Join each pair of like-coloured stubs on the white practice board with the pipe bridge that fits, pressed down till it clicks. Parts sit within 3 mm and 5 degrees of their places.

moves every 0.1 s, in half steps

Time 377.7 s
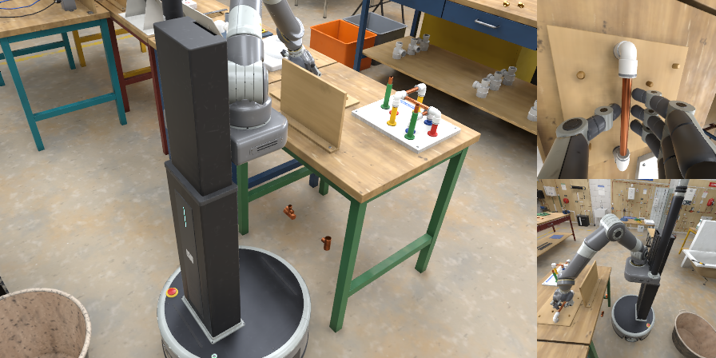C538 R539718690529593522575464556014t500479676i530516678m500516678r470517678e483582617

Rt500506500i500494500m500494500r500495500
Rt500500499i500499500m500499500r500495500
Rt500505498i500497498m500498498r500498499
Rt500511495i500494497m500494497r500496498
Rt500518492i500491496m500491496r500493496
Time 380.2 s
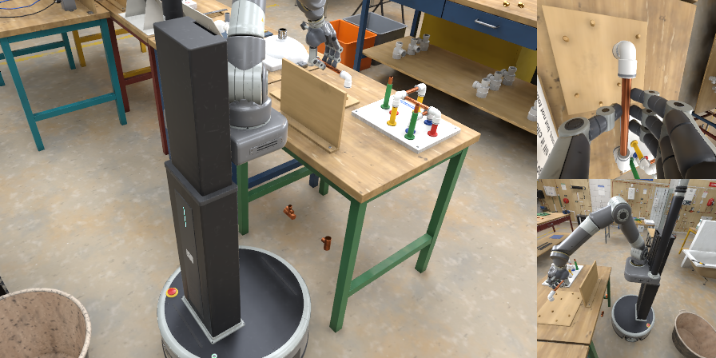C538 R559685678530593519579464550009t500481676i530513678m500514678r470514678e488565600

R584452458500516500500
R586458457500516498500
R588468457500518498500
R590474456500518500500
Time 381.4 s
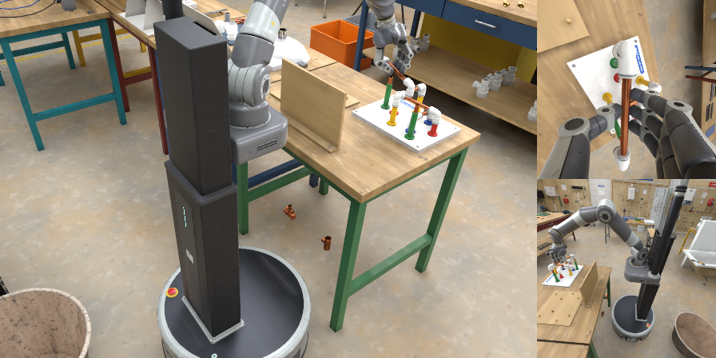C538 R618676648535593508591464519009t500481676i530513678m500514678r470514678e514569599

R551508473
R533506483
R515500492
R503500497500500500500
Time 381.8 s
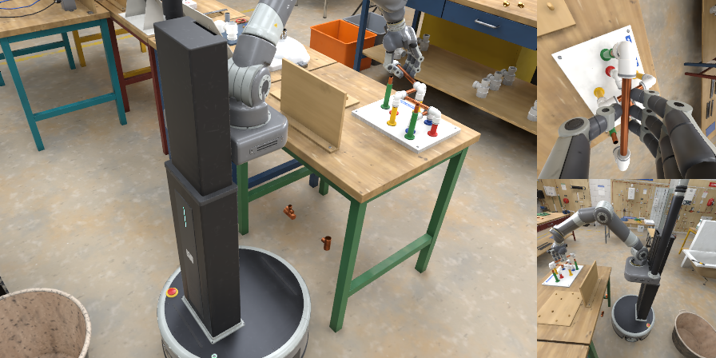C538 R624677645536593507591463518009t500481676i530513678m500514678r470514678e519572599

Ri500491497r500491496
hold
R500500500
R500512500
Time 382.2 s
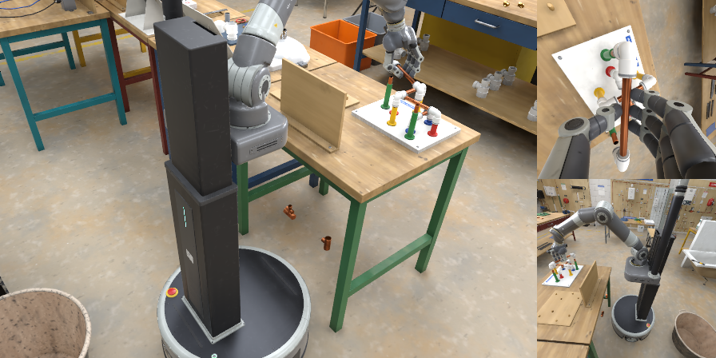C538 R624678645536593507591463518009t500481676i530514678m500514678r470514678e520572599

R500524500
R500526502500500502500
R500518500
R501514498
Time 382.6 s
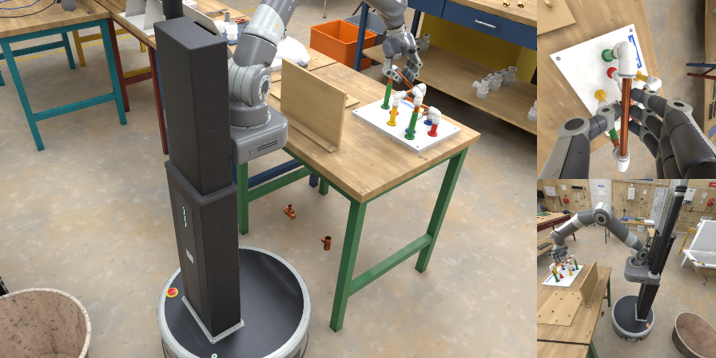C538 R624683645535593507592464518009t500481676i530514678m500514678r470514678e521574600

R500512498
hold
R500502500
hold
hold
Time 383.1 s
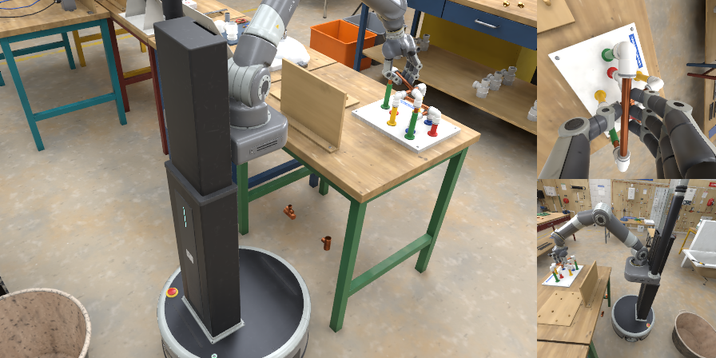C538 R624684645535593507592464518009t500481676i530514678m500514678r470514678e522575600

R500506500t500520492i500489496m500489496r500489496
R500514500t500526487i500486494m500486494r500486494
R500518500t500527487i500485494m500485494
R498518500
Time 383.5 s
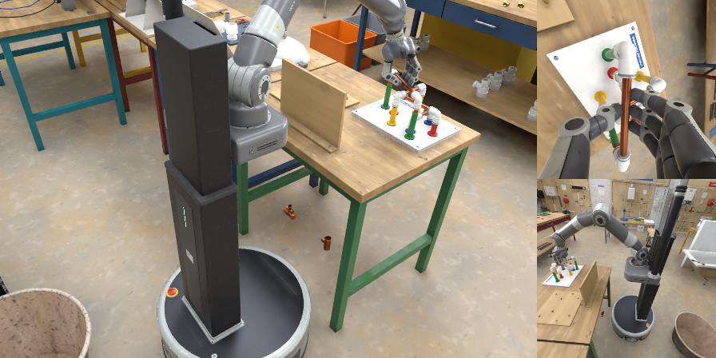C538 R625687645535593507592464518008t500482675i530513678m500514678r470514677e523576601

R498516500
R500514500r500485494
R500514500
R500520500
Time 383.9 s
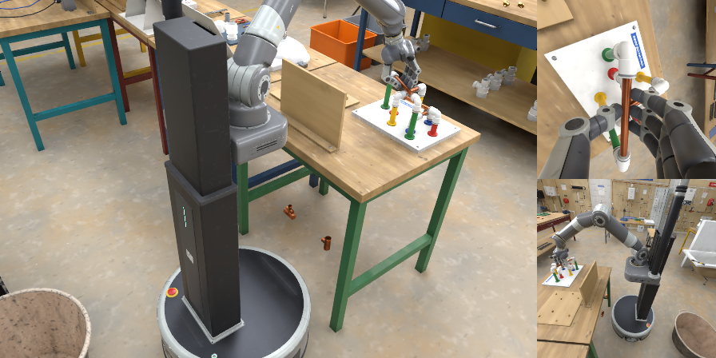C538 R624689645535593508591464518008t500482675i530513678m500514678r470514677e523576601

R500524500
R500526500
hold
hold
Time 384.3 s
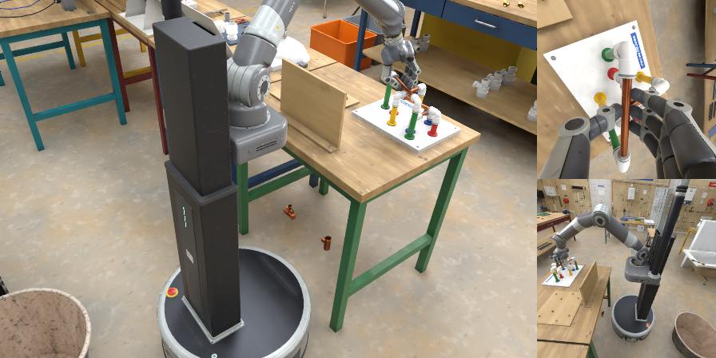C538 R624689645536593508591463518008t500482675i530513678m500514678r470514677e523576601

R498516500
R498508500
R498500500
R500494500
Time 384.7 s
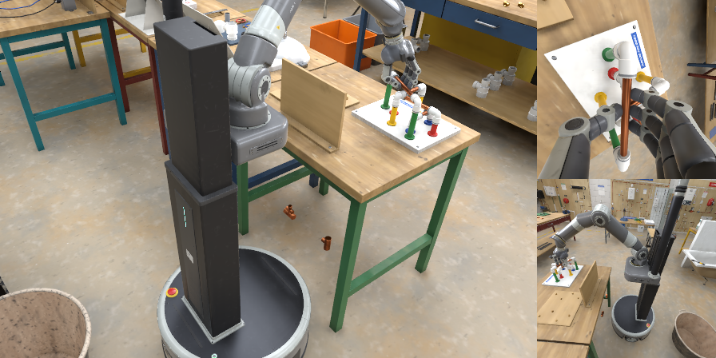C538 R624689645535593508592464518008t500482675i530513678m500514678r470514678e523576601

R500492500
R498488500
Rr500486495
hold
hold
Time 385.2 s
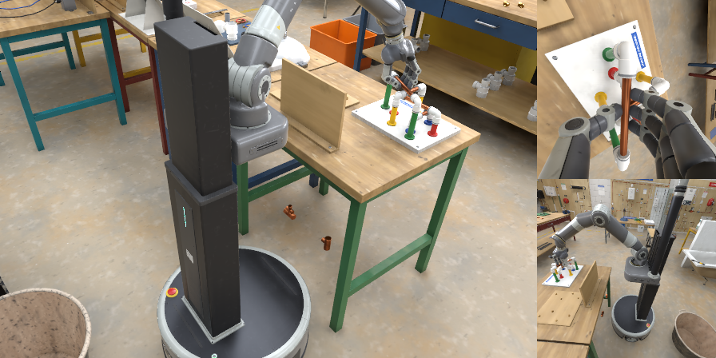C538 R625689645535593507592465518008t500482676i530513678m500513678r470514678e523576601

R498496500t500514494i500492497m500493497r500493497
R498500500t500501500i500499500m500499500r500500499
Rt500499500i500502500m500502500r500502500
Rt500498500i500503500m500503500r500503500
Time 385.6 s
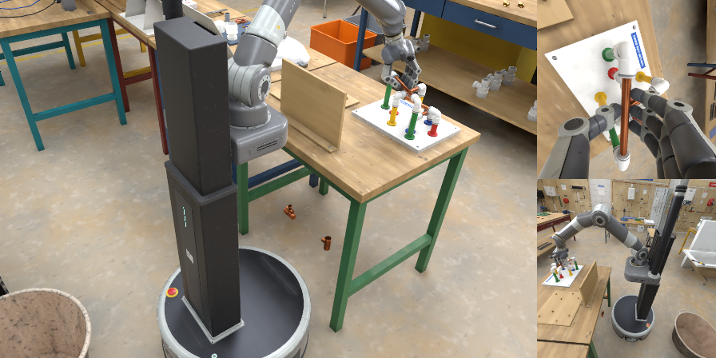C538 R624689645535593508592464518012t500480676i530515679m500515678r470516678e523576601

R496494499t500497500i500504500m500504500r500503500
R494486500t500496500r500503500
R493478498t500497500i500505500m500504500r500504500
R493470496t500499500
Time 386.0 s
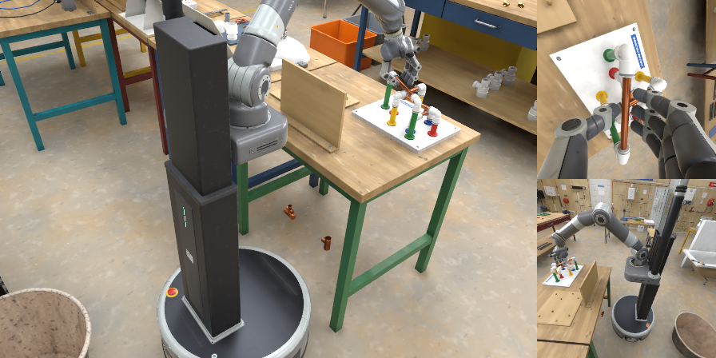C538 R623685645535593508592464518019t500476676i530520679m500519678r470520678e521574600

R491456496
R489442497t500498500i500504500m500504500r500504500
R481430488t500489500i500511500m500512500r500512500
R472424480t500486500i500514500m500514500r500514500
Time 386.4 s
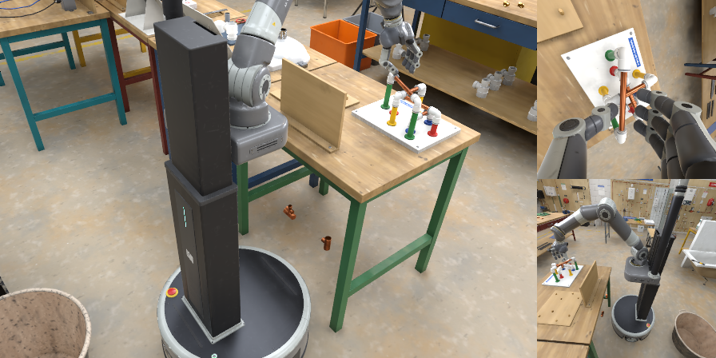C538 R619671643535593508591464518032t500472676i530527679m500527678r470527678e516568596

R464432474
R462446473
R469462477
R479476483
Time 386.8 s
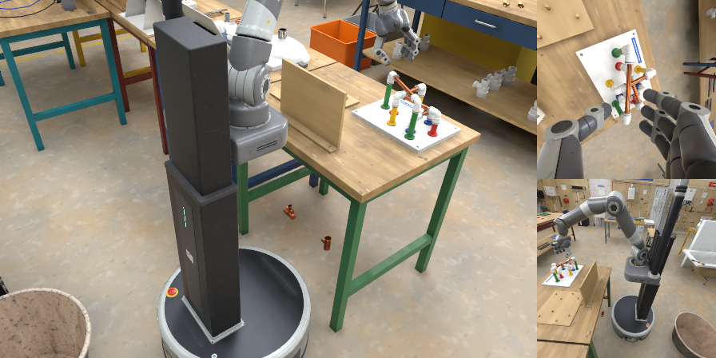C538 R612660638535593508591464518049t500463676i530536679m500535678r470535678e508560588

R489490490
R495498497
hold
hold
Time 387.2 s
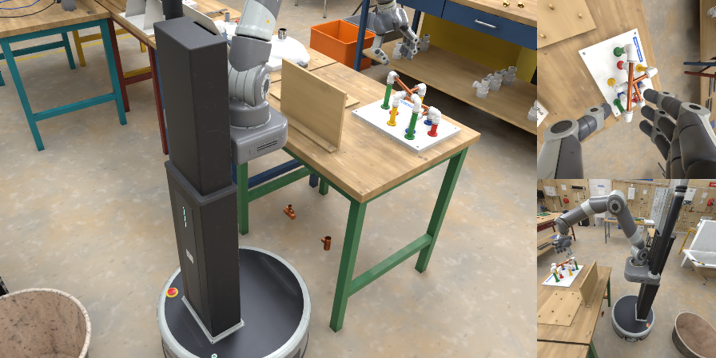C538 R611659637535593508592464518049t500462676i530536679m500535678r470535678e507558586

hold
hold
hold
hold
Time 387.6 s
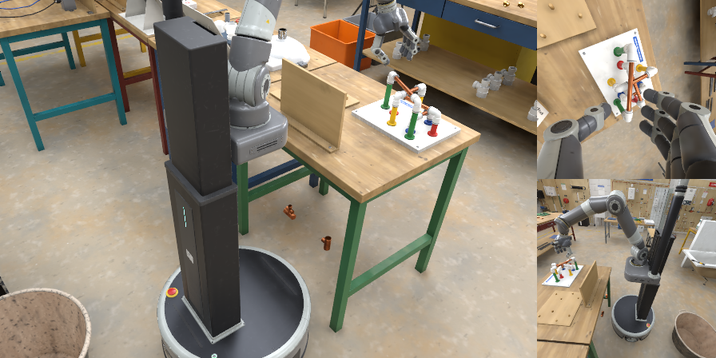C538 R611659637535593507592464518049t500462676i530536679m500535678r470535678e507558586

hold
hold
hold
hold
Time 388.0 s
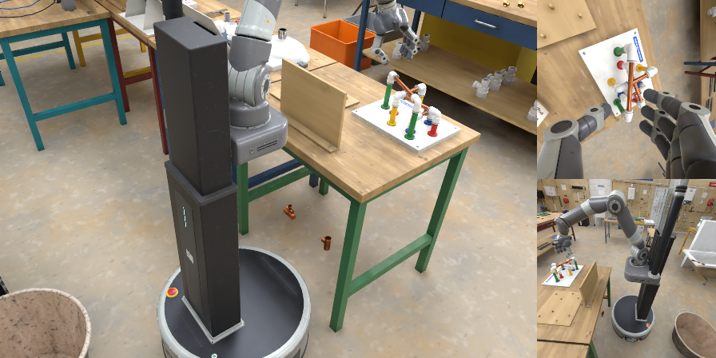C538 R611659637535593507592464518049t500462676i530536679m500535678r470535678e507558586

done
